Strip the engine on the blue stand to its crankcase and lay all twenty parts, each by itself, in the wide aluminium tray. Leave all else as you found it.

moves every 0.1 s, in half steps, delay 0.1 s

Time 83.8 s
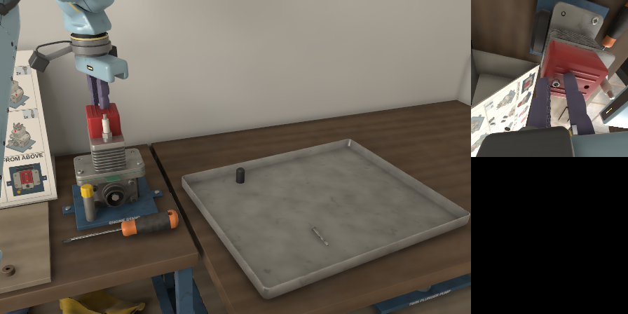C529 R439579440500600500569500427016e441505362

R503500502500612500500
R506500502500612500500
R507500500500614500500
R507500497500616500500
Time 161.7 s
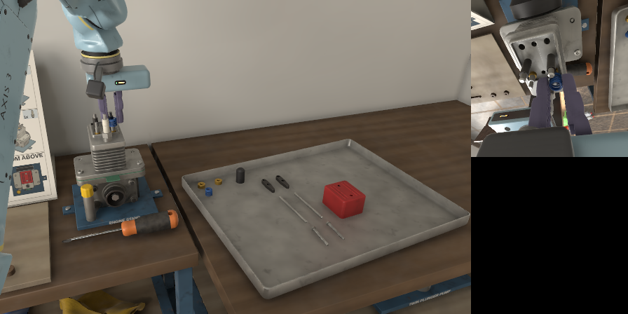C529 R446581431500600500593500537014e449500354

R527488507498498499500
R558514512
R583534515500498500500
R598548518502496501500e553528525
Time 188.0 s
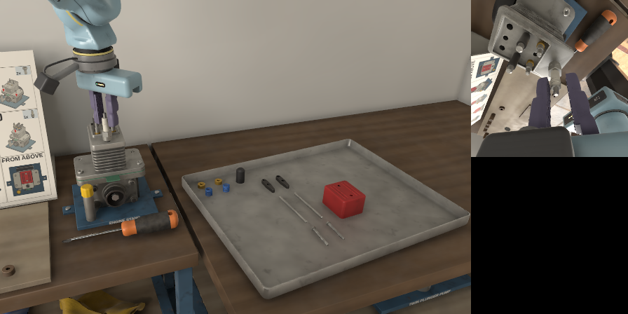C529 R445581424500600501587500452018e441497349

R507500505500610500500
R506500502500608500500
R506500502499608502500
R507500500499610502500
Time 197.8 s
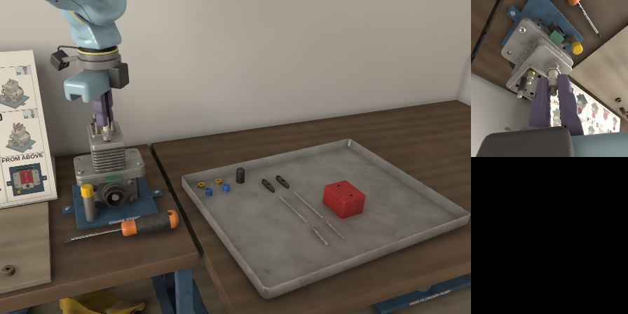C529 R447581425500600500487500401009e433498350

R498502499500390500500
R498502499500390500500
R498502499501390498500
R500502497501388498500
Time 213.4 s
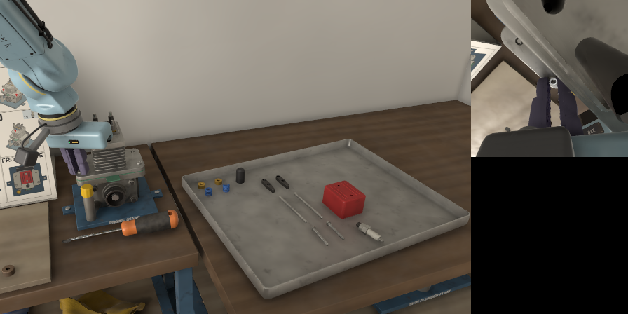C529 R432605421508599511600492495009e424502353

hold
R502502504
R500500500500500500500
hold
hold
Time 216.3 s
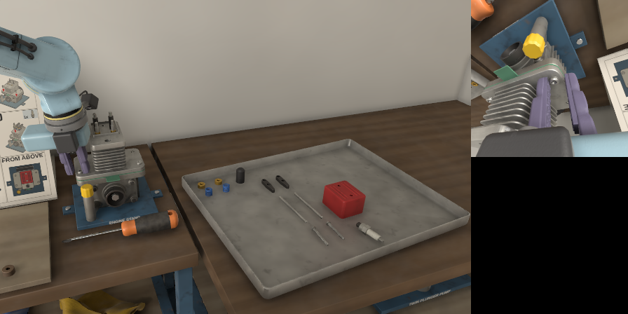C529 R434605422509599511401510490017e390519353

R498500499500498500500
hold
hold
hold
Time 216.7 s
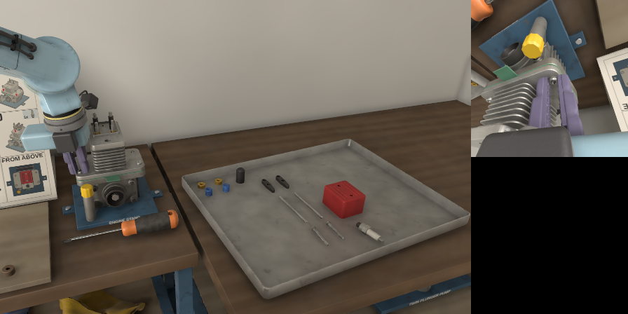C529 R434605422509599511401510490009e390518353

R500500500498474496500
R500500503494430491500
R500502503490398486500
R498502503489388485500
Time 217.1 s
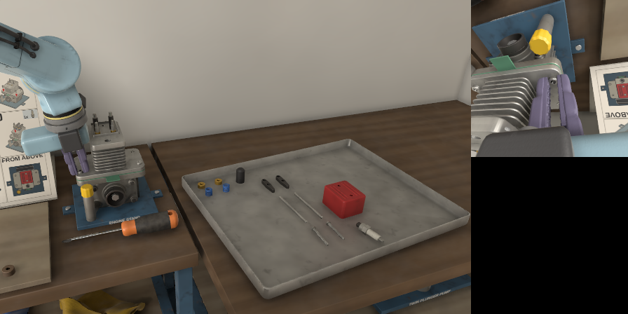C529 R434605422508599512411513457009e394516353

R499502502489386485500
R499502502489384485500
R499502502489386485500
R499502502489388485500
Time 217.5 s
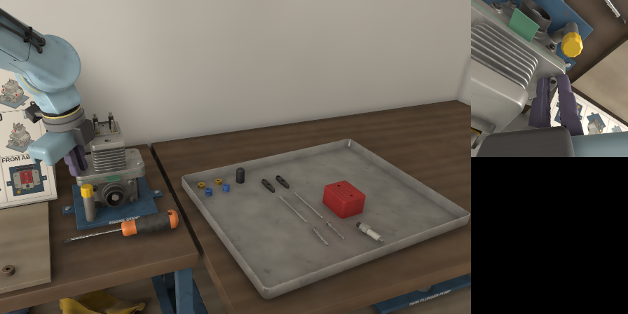C529 R433605422509599512476513404009e405508352

R500502500489384485500
R500504500490386486500
R500504500490386486500
R500504500489386485500
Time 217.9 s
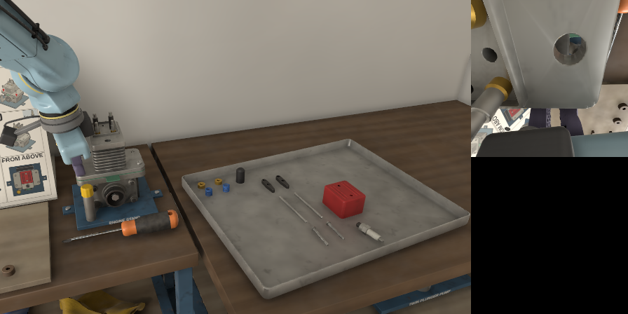C529 R432605422508599512567503425009e418503353

R501504498489386485500
R501504498490384486500
R503504500494410488500
R502502501497456493500
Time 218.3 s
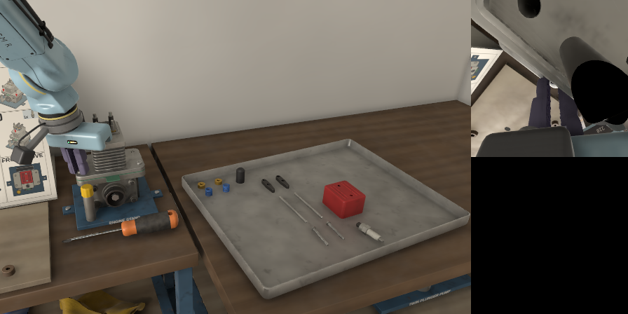C529 R432605421508599511599493489009e424502353

hold
R502502504500500497500
hold
hold
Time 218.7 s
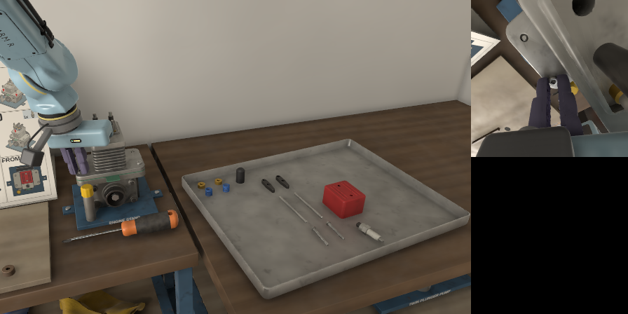C529 R432605421508599511600492500009e426501353

R500500500500500500500
hold
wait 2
R500500500500502500510
R500500500500500500508
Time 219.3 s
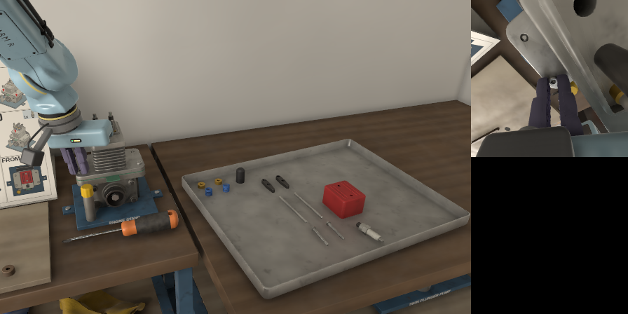C529 R432605421508599511600492500009e426501353

R500500500500500500500
hold
R500502503503516500500
R499502504507552505500
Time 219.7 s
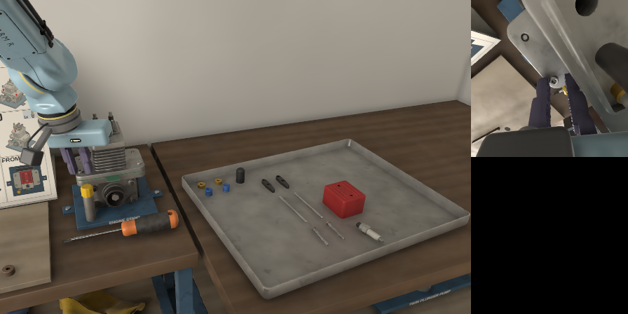C529 R431605421509599511600492496017e425501353

R500502507509584509500
R501502508509602511500
R503500507510610514500
R504500505511614515500
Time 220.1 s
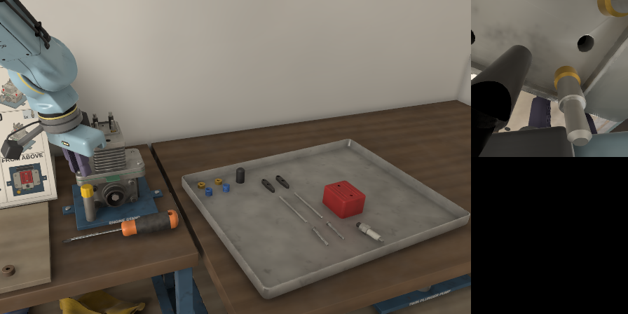C529 R432605423509599511573501431017e418503353

R505500503510614514500
R503502502510614514500
R504502501511616513500
R506502499510616514500
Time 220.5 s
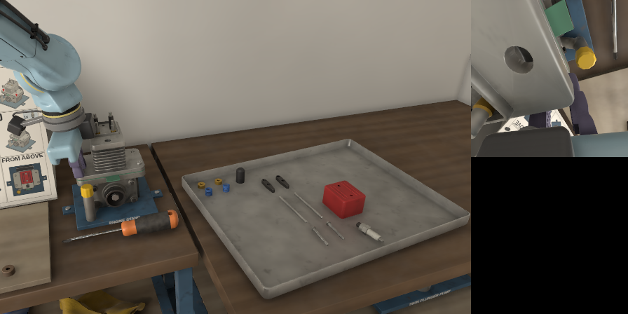C529 R433605423509599511506511401017e412506353

R504502498511614515500
R504502498512614514500
R503502495512612514500
R502502497511612515500
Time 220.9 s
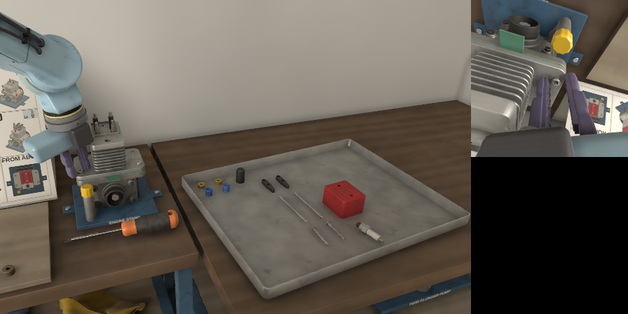C529 R434605422509599512421514441017e398512353

R503502495510608514500
R500502497506570509500
R497500498503528502483
R498500499
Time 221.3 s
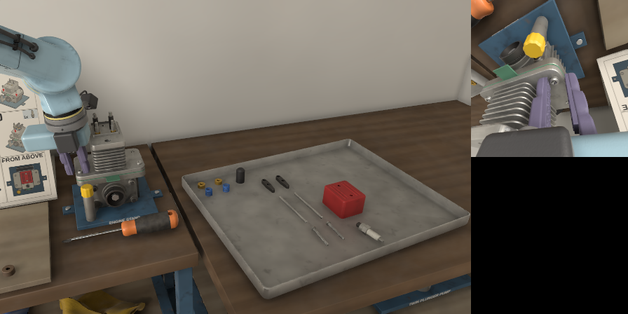C529 R434605422509599512401510491014e391518353

hold
hold
hold
hold
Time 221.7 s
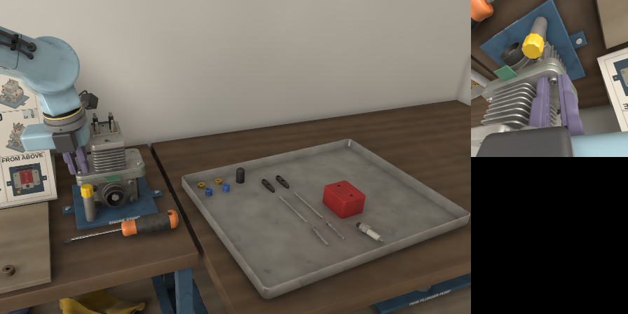C529 R434605422509599512401510491009e391518353

R500500500500494500500
R499502502496456495500
R499502502491412489500
R498502503489388485500
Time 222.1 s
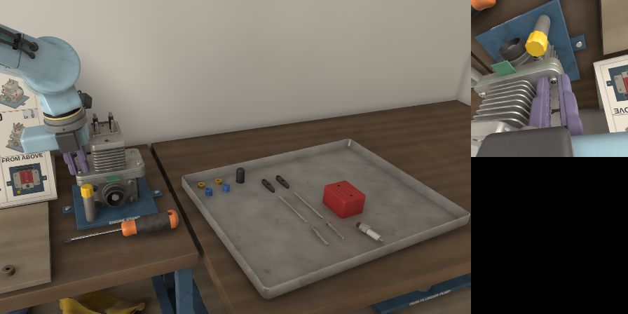C529 R434605422509599512406512469009e393516353

R498502503489386485500
R499502502489384485500
R499502502489384485500
R497502500489386485500
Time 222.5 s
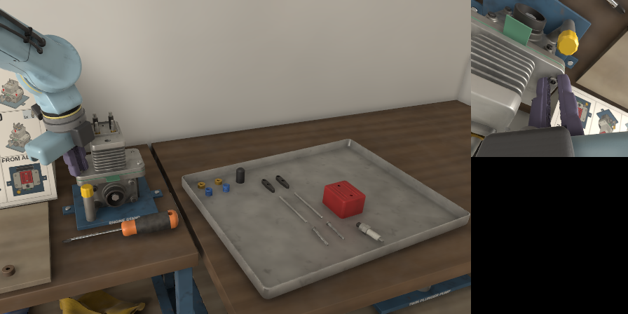C529 R433605422508599511474513404009e407508353

R497504500492384484500
R498504499492386484500
R498504499489386485500
R498504499489386485500
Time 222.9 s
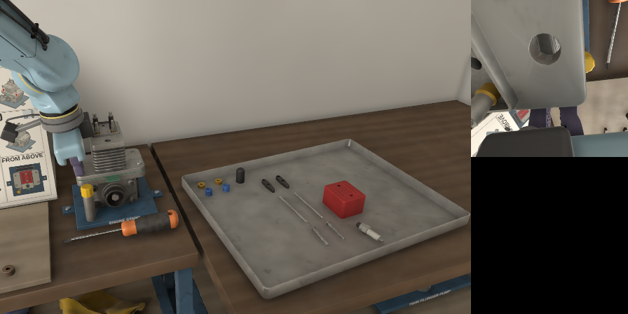C529 R432605422509599512557505418009e417504352

R500504497490386486500
R501504498489384485500
R501504498489392485500
R503504500494430491500
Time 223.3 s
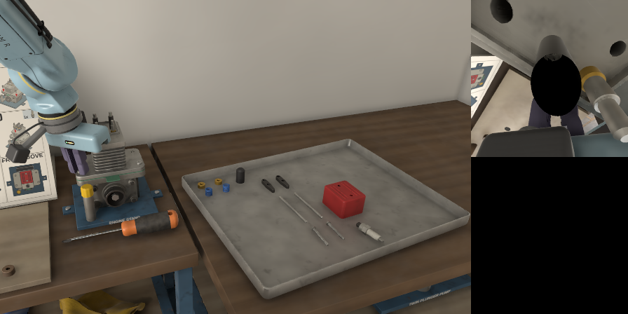C529 R431605421509599511597494478009e423502353

R502504501498472496500
hold
hold
R500500500500500500500
hold
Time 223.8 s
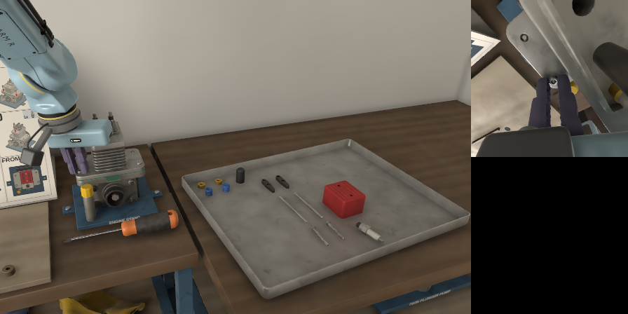C529 R432605421508599511600492500009e427501353

hold
hold
R500500500500502500510
R500500500500500500508
R500500500500500500500
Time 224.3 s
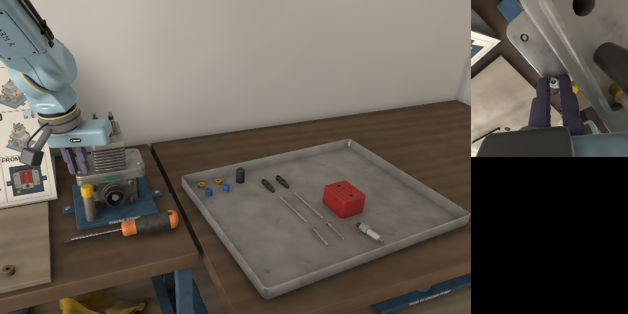C529 R431605421508599511600492500015e427501353

hold
R502502501502514501500
R499502504505550503500
R500504507509584509500
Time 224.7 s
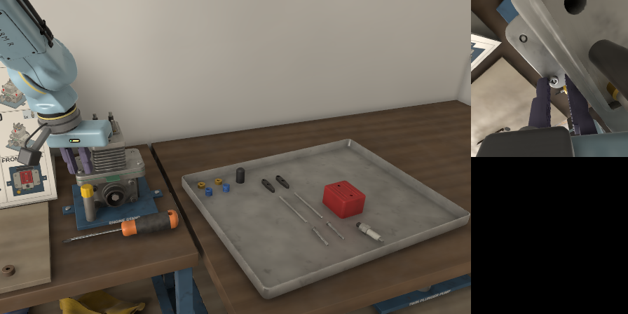C529 R431605421508599511599493492017e426501353

R501504508509604511500
R503500507511610513500
R504500508511614513500
R505500503511614515500
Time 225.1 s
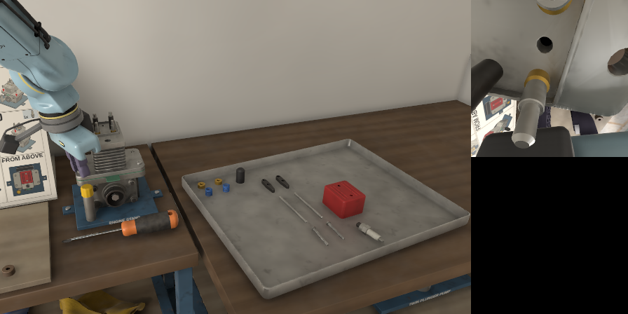C529 R432605423509599512565503424017e419503353

R504502501511616515500
R504502501510616514500
R504502501510614514500
R506502499511614515500
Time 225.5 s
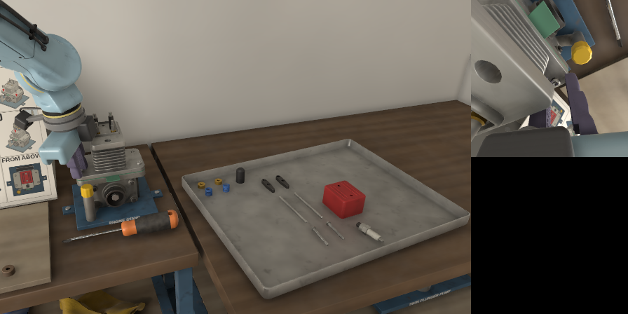C529 R433605423509599511485512402017e410507353

R505502496512616514500
R505502496511614513500
R501502496510612514500
R502502494511610515500
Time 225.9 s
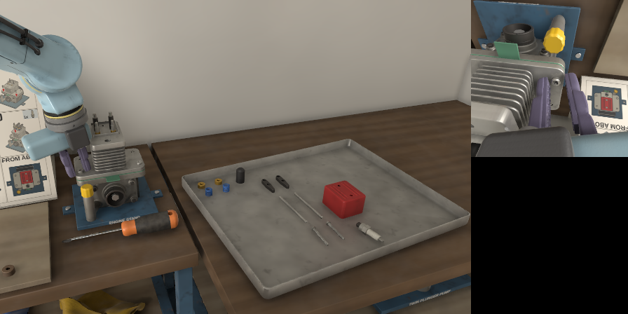C529 R434605422510599511415514450017e399512353

R500502497509572509500
R497500498503526502483
R498500499
hold
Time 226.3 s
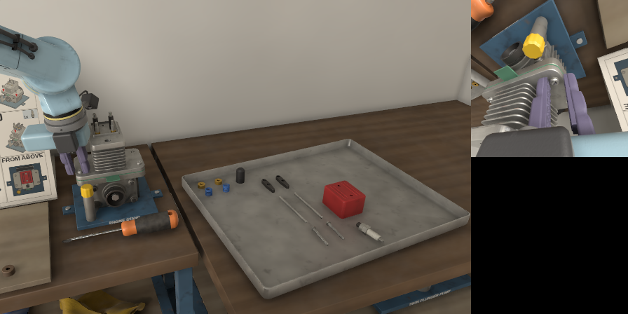C529 R434605422509599512401510491014e392517353

hold
hold
hold
R500502500498494499500
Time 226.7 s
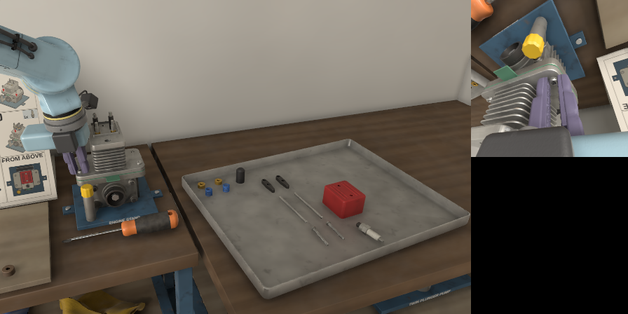C529 R434605422509599512401510490009e392517353

R499502502496456495500
R499502502491414489500
R498502503489390485500
R498502503489386485500
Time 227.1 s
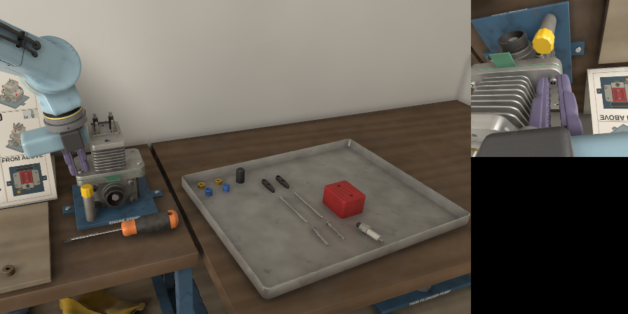C529 R434605422509599512414513450009e396514353

R498502503489382485500
R499502502489382485500
R497502500489384485500
R497504500489386485500
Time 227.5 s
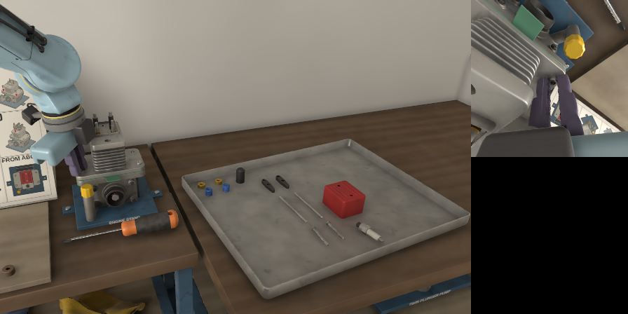C529 R433605422509599512484513402009e407507352

R498504499489384485500
R498504499490386486500
R498504499490384486500
R500504497489384485500
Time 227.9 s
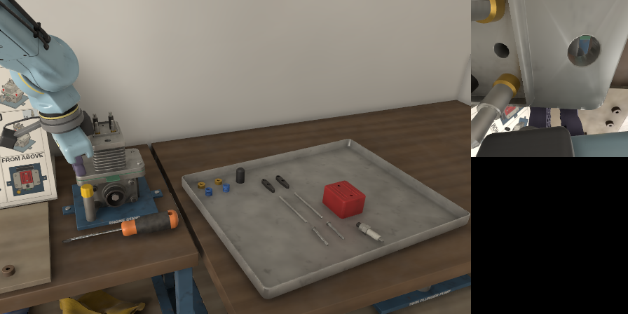C529 R432605422508599512565504424009e417503353

R500504497489384485500
R500504497490392486500
R501506498493428490500
hold
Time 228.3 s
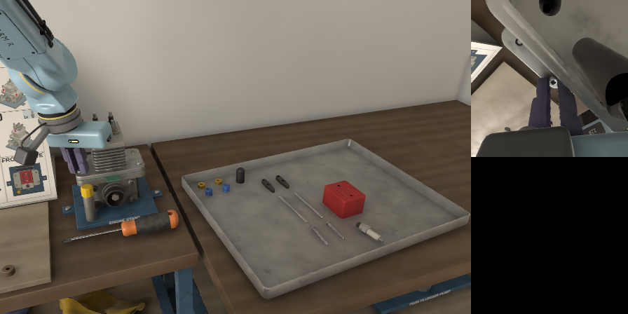C529 R432605421508599512600492494009e426501353

R502506501500494497500
hold
hold
R500500500500500500500
hold
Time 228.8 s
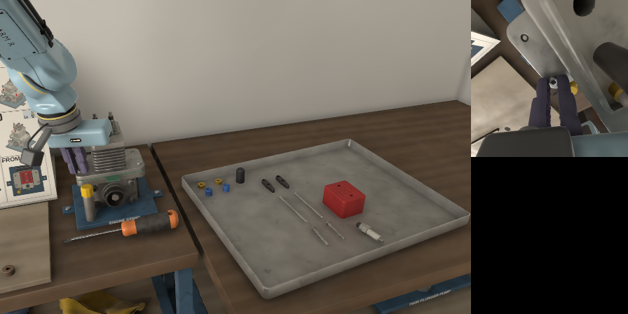C529 R432605421509599512600491501009e427501353

hold
hold
R500500500500500500510
R500500500500500500508
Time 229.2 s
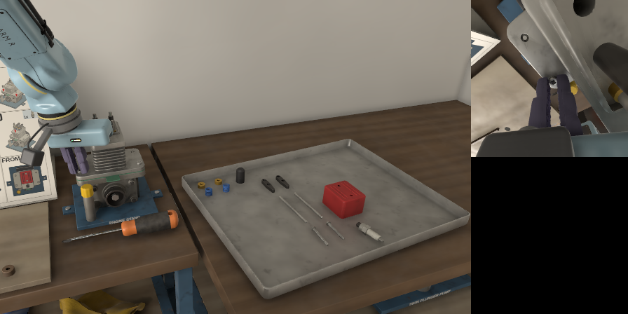C529 R432605421508599512600491501009e427501353

hold
hold
R502502501500502500500
R500502503503534502500
R498504506507576507500
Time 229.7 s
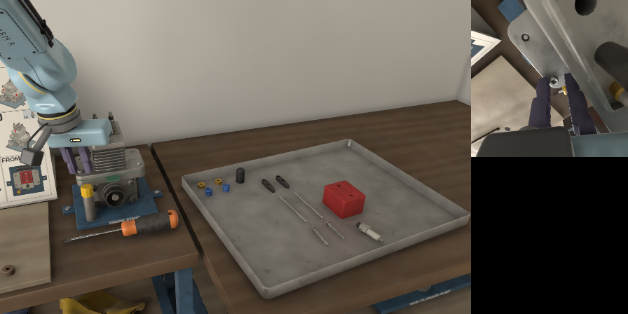C529 R431604421508599512600492498017e426501353

R500504507509602511500
R501504508510610514500
R503500507510614514500
R504500505511614513500
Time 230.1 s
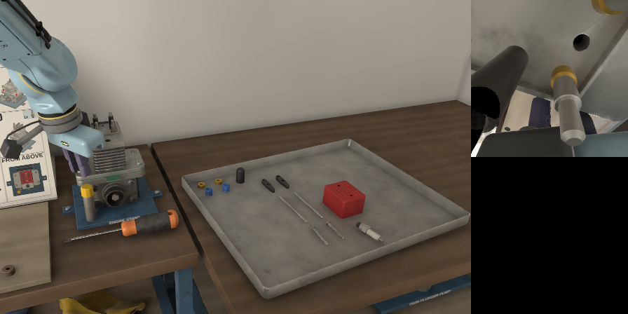C529 R432605422509599512578500438017e420503353

R505502503511614513500
R506502502511614515500
R504502501511616515500
R504502498510614514500
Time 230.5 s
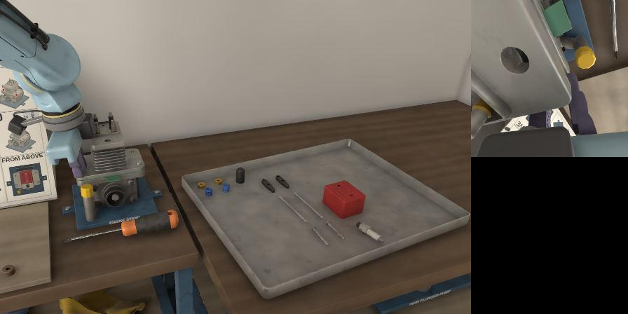C529 R433605423509599512503511401017e411506353

R505502496511614515500
R505502496512612514500
R505502496511616513500
R502502497510614514500
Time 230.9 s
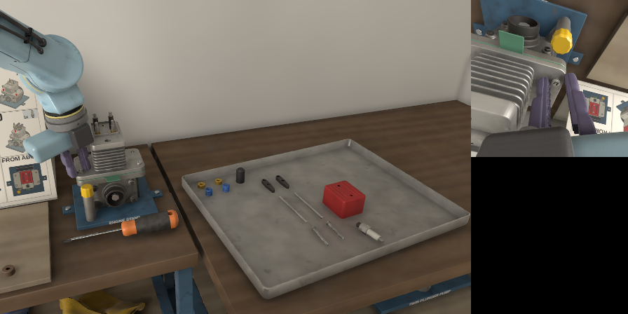C529 R434605422509599511426514434017e401511353

R501502496509588511500
R498500496507544505500
R497500498502510501483
R498500499
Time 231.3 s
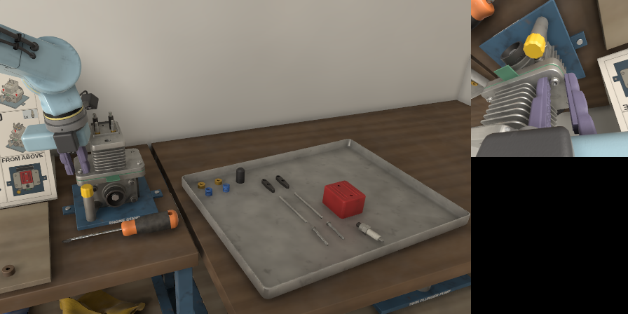C529 R434605422509599512401510490017e392517353

hold
hold
hold
hold
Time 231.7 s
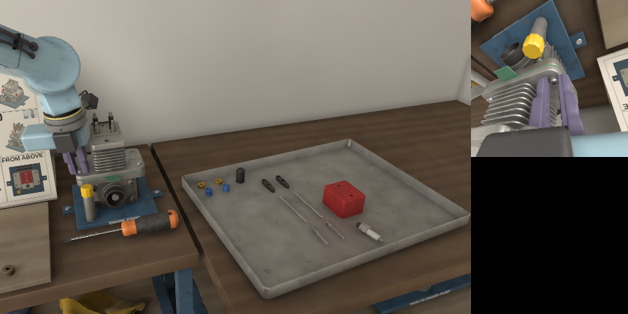C529 R434605421509599511401510490010e393517353

R499502502498474496500
R500502503494430491500
R499502504489398487500
R498502503489386485500
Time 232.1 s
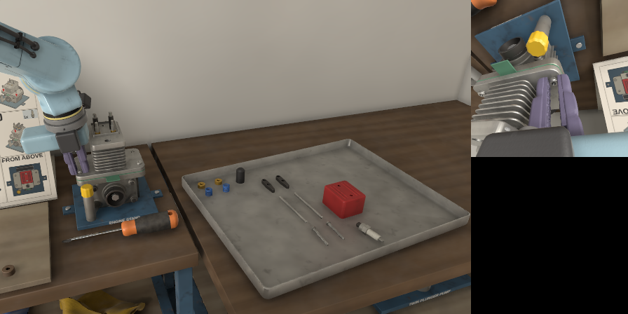C529 R434605422509599512406512467009e396514353

R498502503489384485500
R498502503490384486500
R499502502490386486500
R497504500489388485500
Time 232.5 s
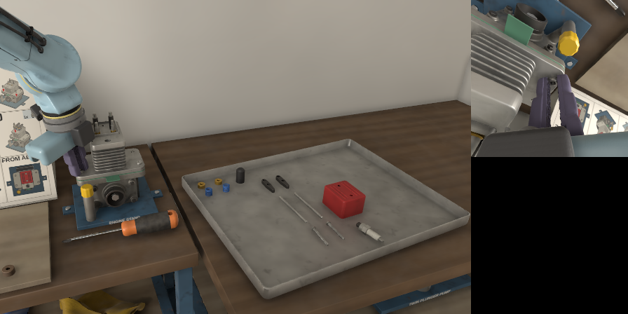C529 R433605422508599512477514404009e410506352

R497504500489388485500
R497504500489386485500
R498504499489386485500
R498504499489386485500
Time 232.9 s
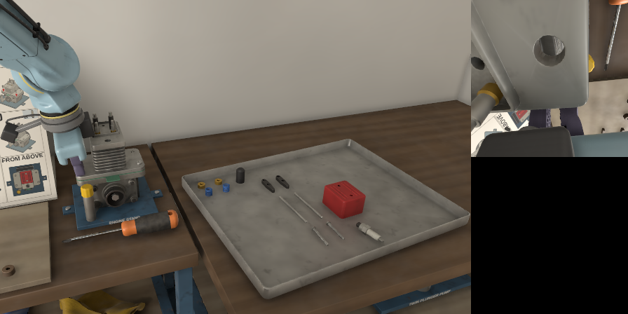C529 R432605422509599511558504419009e419503353

R500506497490386486500
R501506498490386486500
R501506498492412487500
R502506501497458493500
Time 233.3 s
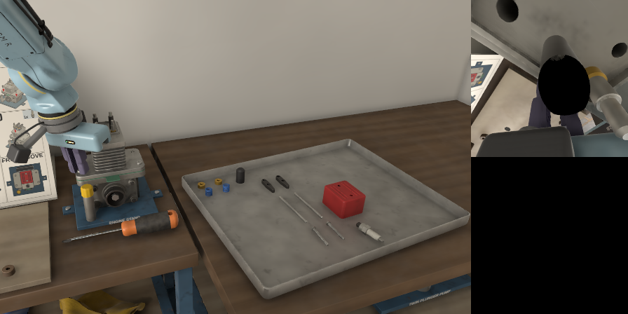C529 R432604421508599512598494481009e426501353

R502506501500490497500
hold
hold
R500500500500500500500
hold
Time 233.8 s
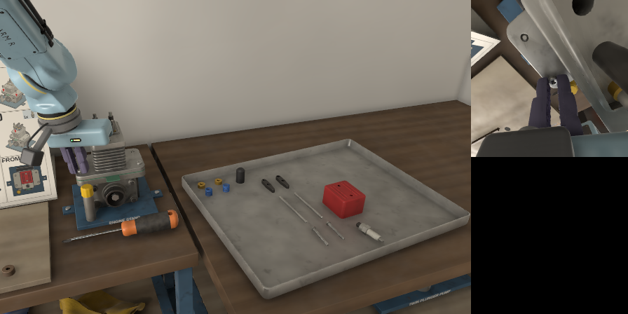C529 R432604421509599512600491500009e427501353

hold
hold
R500500500500502500510
R500500500500500500508
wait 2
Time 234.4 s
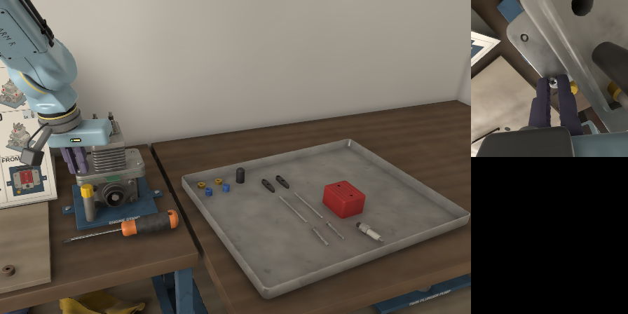C529 R432604421508599512600491501009e427501353

hold
hold
hold
hold
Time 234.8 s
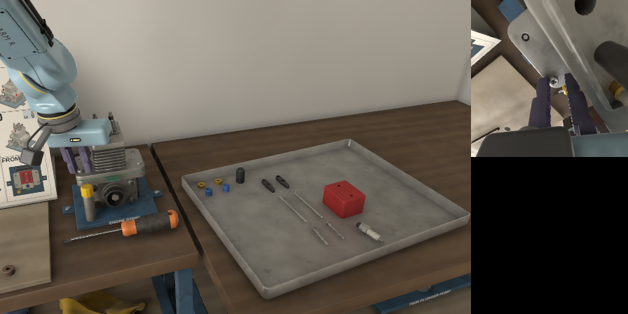C529 R431604421508599512600491501017e427501353

R500502503502518501500
R499504504505558506500
R500506507507592510500
R501506508509608511500
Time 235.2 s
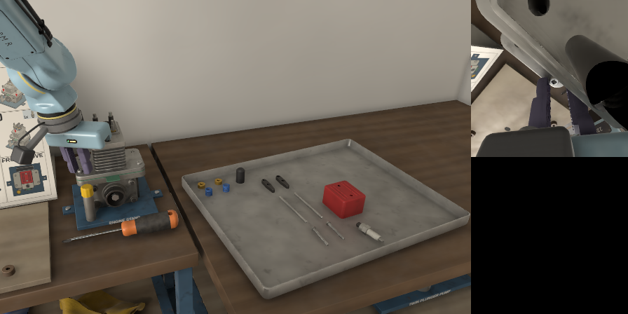C529 R431604422509599512596495473017e425501353

R503504507511612513500
R503502507512616514500
R504502505511616515500
R503502502511614515500
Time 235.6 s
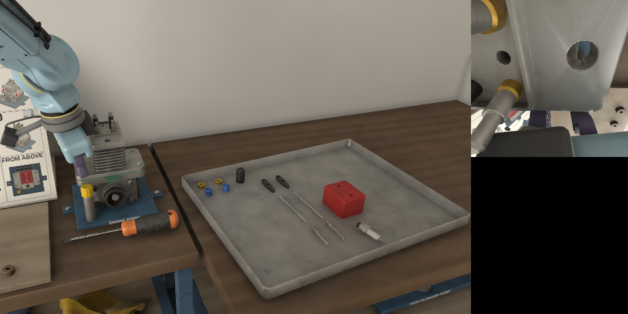C529 R433605423510599512543507410017e417504353

R506502499510614514500
R506502499511614515500
R506502499511614515500
R505502496511614515500
